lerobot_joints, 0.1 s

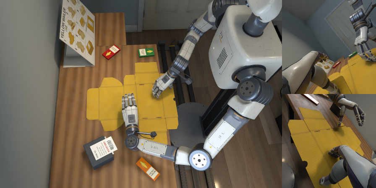R joints 2 29 -55 125 2 -75 33, 317 -44 21, -8 -5 -100, 87 48 -9, 83, tips 15 -3 125, 21 96 126, 4 96 125, -12 97 122, -27 94 107. L joints 34 33 -55 66 -32 64 69, 513 65 91, 3 -78 -62, -3 62 -79, 96, tips 15 13 123, 21 -106 124, 4 -106 125, -13 -107 122, -28 -104 102. Torso joints 764. Camera 568 620 1256, -8 -47 -88, -100 8 5
{"right_j1.pos": 2.3, "right_j2.pos": 28.9, "right_j3.pos": -54.7, "right_j4.pos": 125.1, "right_j5.pos": 1.6, "right_j6.pos": -74.8, "right_j7.pos": 33.1, "right_grip.pos": 87, "right_thumb_x.pos": 15.2, "right_thumb_y.pos": -2.6, "right_thumb_z.pos": 124.6, "right_index_x.pos": 21.1, "right_index_y.pos": 96.2, "right_index_z.pos": 125.7, "right_middle_x.pos": 3.5, "right_middle_y.pos": 95.6, "right_middle_z.pos": 124.6, "right_ring_x.pos": -12.3, "right_ring_y.pos": 96.5, "right_ring_z.pos": 121.6, "right_little_x.pos": -27.2, "right_little_y.pos": 93.9, "right_little_z.pos": 107.4, "left_j1.pos": 34.0, "left_j2.pos": 33.0, "left_j3.pos": -54.9, "left_j4.pos": 65.8, "left_j5.pos": -32.1, "left_j6.pos": 63.6, "left_j7.pos": 69.3, "left_grip.pos": 100, "left_thumb_x.pos": 15.3, "left_thumb_y.pos": 12.7, "left_thumb_z.pos": 122.9, "left_index_x.pos": 21.1, "left_index_y.pos": -105.7, "left_index_z.pos": 124.2, "left_middle_x.pos": 4.0, "left_middle_y.pos": -106.2, "left_middle_z.pos": 125.3, "left_ring_x.pos": -12.5, "left_ring_y.pos": -106.9, "left_ring_z.pos": 121.5, "left_little_x.pos": -28.1, "left_little_y.pos": -104.4, "left_little_z.pos": 102.2, "t1.pos": 764.1}

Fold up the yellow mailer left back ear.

{"right_j1.pos": 2.6, "right_j2.pos": 28.7, "right_j3.pos": -54.8, "right_j4.pos": 124.2, "right_j5.pos": 2.9, "right_j6.pos": -75.4, "right_j7.pos": 32.7, "right_grip.pos": 87, "right_thumb_x.pos": 14.8, "right_thumb_y.pos": -3.3, "right_thumb_z.pos": 124.2, "right_index_x.pos": 21.1, "right_index_y.pos": 95.8, "right_index_z.pos": 125.8, "right_middle_x.pos": 4.5, "right_middle_y.pos": 96.6, "right_middle_z.pos": 126.6, "right_ring_x.pos": -12.3, "right_ring_y.pos": 96.1, "right_ring_z.pos": 121.7, "right_little_x.pos": -27.3, "right_little_y.pos": 96.5, "right_little_z.pos": 106.6, "left_j1.pos": 33.8, "left_j2.pos": 28.8, "left_j3.pos": -55.7, "left_j4.pos": 61.6, "left_j5.pos": -32.8, "left_j6.pos": 63.3, "left_j7.pos": 66.9, "left_grip.pos": 100, "left_thumb_x.pos": 15.4, "left_thumb_y.pos": 11.3, "left_thumb_z.pos": 123.7, "left_index_x.pos": 21.1, "left_index_y.pos": -105.7, "left_index_z.pos": 124.2, "left_middle_x.pos": 4.0, "left_middle_y.pos": -106.2, "left_middle_z.pos": 125.3, "left_ring_x.pos": -12.5, "left_ring_y.pos": -106.9, "left_ring_z.pos": 121.5, "left_little_x.pos": -28.1, "left_little_y.pos": -104.4, "left_little_z.pos": 102.2, "t1.pos": 763.6}
